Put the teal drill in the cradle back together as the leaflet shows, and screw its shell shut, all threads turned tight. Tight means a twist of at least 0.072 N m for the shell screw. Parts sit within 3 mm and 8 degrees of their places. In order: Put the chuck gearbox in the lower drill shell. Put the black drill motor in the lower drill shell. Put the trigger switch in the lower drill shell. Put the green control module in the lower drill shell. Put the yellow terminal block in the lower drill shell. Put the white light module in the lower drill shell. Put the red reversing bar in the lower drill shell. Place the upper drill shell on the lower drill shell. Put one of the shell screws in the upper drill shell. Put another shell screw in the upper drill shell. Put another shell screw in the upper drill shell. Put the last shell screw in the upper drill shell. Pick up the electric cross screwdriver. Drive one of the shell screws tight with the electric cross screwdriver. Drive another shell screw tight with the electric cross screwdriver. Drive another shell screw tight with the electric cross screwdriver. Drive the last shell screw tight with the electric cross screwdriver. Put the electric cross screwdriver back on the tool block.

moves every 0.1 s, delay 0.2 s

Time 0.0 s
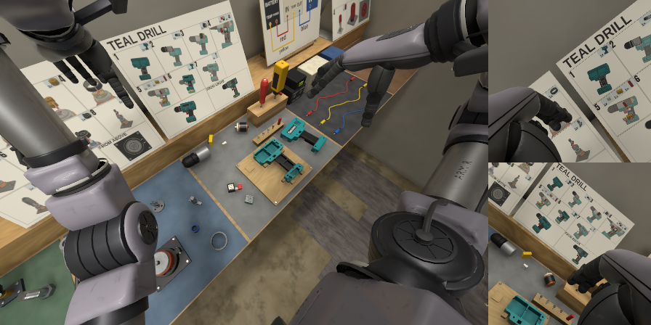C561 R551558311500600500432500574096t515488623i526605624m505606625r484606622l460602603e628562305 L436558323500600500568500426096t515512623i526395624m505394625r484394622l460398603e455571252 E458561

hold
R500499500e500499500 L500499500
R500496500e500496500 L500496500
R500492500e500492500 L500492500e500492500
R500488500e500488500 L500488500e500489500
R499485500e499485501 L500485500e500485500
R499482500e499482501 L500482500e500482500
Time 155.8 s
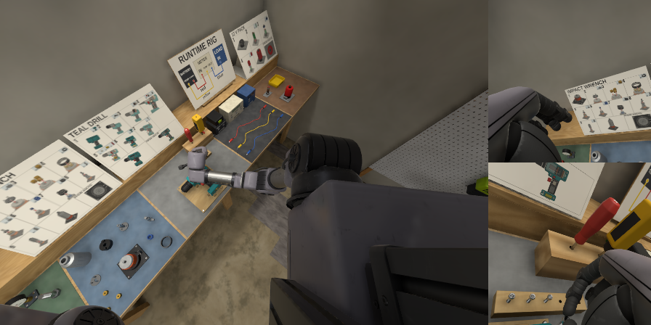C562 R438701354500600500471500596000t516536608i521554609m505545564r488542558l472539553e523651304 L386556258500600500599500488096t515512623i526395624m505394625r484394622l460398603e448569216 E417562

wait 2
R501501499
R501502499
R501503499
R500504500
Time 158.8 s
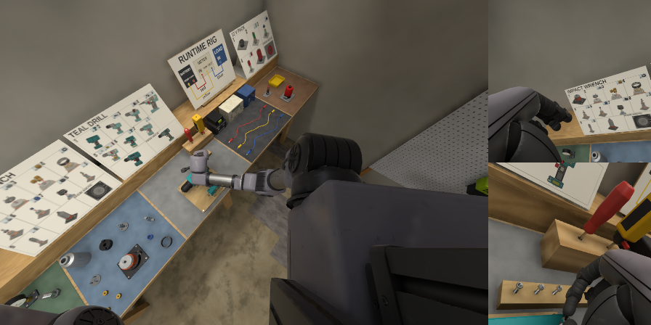C562 R438708354500600500471500596000t515536608i521554610m505545564r488542558l472539553e523651303 L386556258500600500599500488096t515512623i526395624m505394625r484394622l460398603e448569216 E417562

Rt500498500i500503500m500500501
Rt500495500i500506500m500500502r500500501l500500501
Rt500495500i500507500m500499505r500499504l500499504
Rt500497500m500499507r500499505
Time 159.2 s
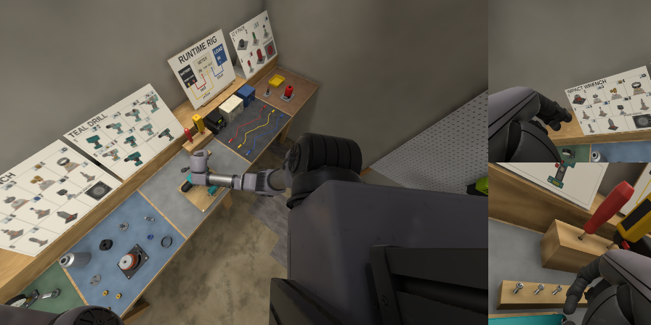C562 R438708354500600500471500596002t515534608i522556610m505545564r488542558l472539553e523651303 L386556258500600500599500488096t515512623i526395624m505394625r484394622l460398603e448569216 E417562

Rm500499507r500499505l500499504
Rr500499504l500499503
Rm500500503r500499503l500499503
hold
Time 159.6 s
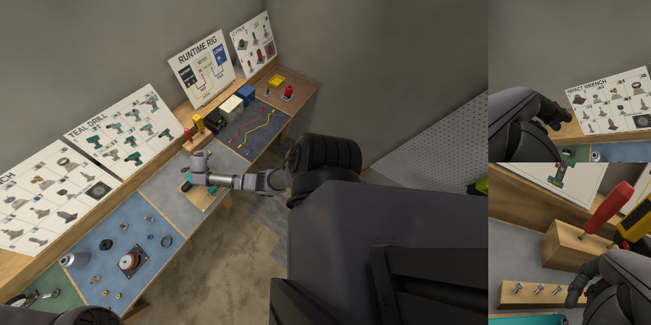C562 R438708354500600500471500596008t515530608i522563610m505543572r489541563l473538557e523651303 L386556258500600500599500488096t515512623i526395624m505394625r484394622l460398603e448569216 E417562

Rr500500501
hold
R500495500
R500483500500501500500
R497475505500505500500
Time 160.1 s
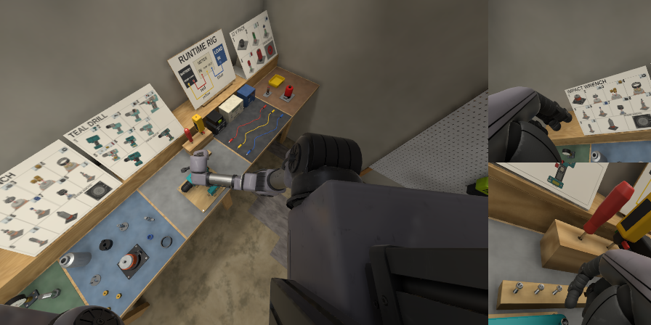C562 R438708354500600500471500596008t515530608i522563610m505543574r489540566l473537559e523651303 L386556258500600500599500488096t515512623i526395624m505394625r484394622l460398603e448569216 E417562

R492481515500515500500
R487492522500521500500
R487503522500522499500
R491511516500517499500
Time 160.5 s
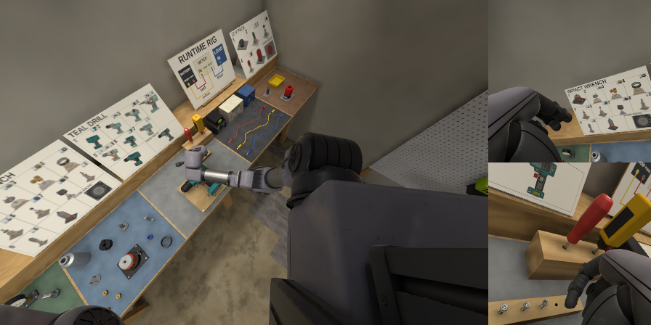C562 R436700358500600500485500599008t515530608i522563610m505543574r489540566l473537559e519650305 L386556258500600500599500488096t515512623i526395624m505394625r484394622l460398603e448569216 E417562

R496515507501508500500
R500514502501502500500
hold
R499501500
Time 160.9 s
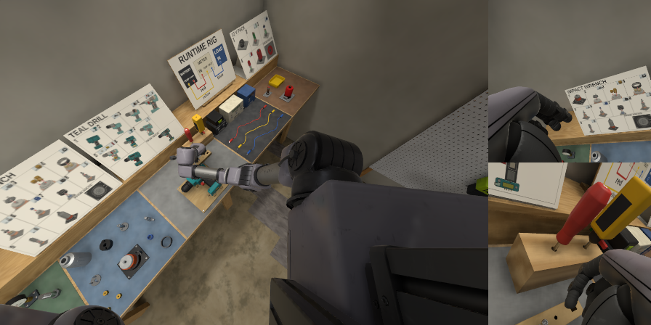C562 R433705363500600500505500600008t515530608i522563610m505543574r489540566l473537559e507646306 L386556258500600500599500488096t515512623i526395624m505394625r484394622l460398603e448569216 E417562

hold
hold
R498509504
R497518507
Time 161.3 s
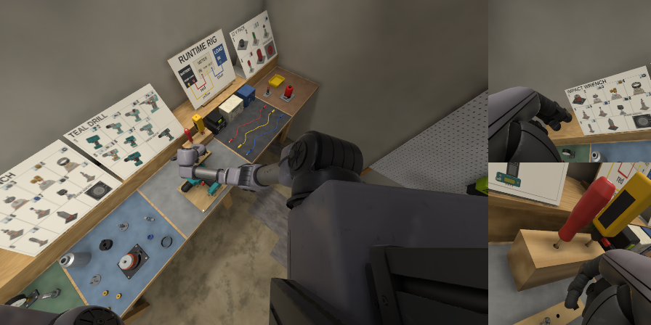C562 R433706363500600500505500600008t515530608i522563610m505543574r489540566l473537559e506645306 L386556258500600500599500488096t515512623i526395624m505394625r484394622l460398603e448569216 E417562

R497520507
R498517504
R499513502
R499510500
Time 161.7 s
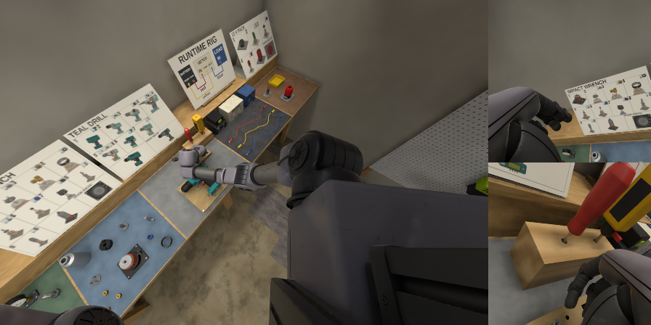C562 R432713366500600500505500600008t515530608i522563610m505543574r489540566l473537559e503644306 L386556258500600500599500488096t515512623i526395624m505394625r484394622l460398603e448569216 E417562

R500506500
hold
hold
hold
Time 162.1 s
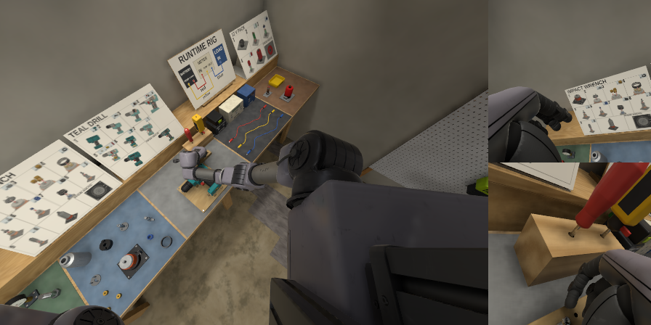C562 R431716366500600500505500600008t515530608i522563610m505543574r489540566l473537559e500643306 L386556258500600500599500488096t515512623i526395624m505394625r484394622l460398603e448569216 E417562

Rt500501501i500498500
Rt500505501i499495500
Rt500505500
Ri499495500
Rt500503500i499495500
Ri499495500
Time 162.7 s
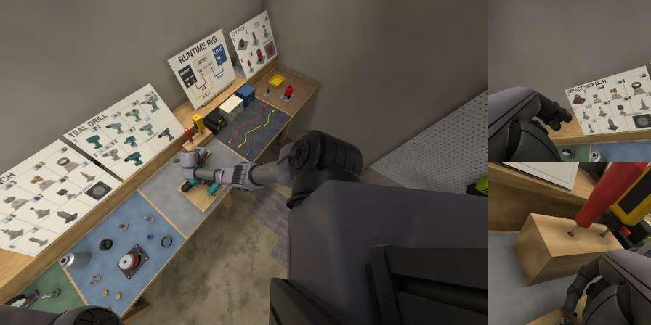C562 R431716366500600500505500600002t515534609i522558610m505543574r489540566l473537559e500643306 L386556258500600500599500488096t515512623i526395624m505394625r484394622l460398603e448569216 E417562

Rt500503500i499495500
Rt501499499i500499499
Rt501502498i500497498m500500499r500500499l500500499
Rt501504497i500497497m500500497r500500497l500500497
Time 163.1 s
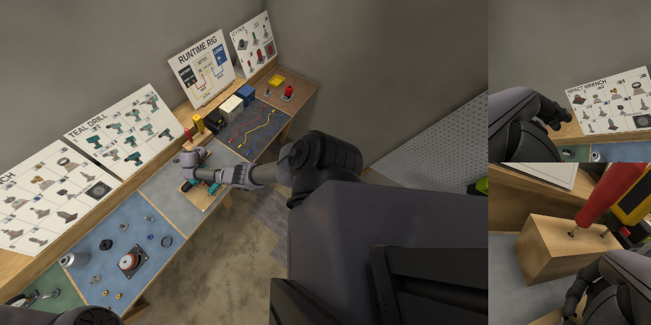C562 R431716366500600500505500600000t515536609i521554611m505543574r489540566l473537559e500643306 L386556258500600500599500488096t515512623i526395624m505394625r484394622l460398603e448569216 E417562

Ri500496498
Rm500500497r500500497
Rm500500497r500500497l500500498
Rm500500497l500500498
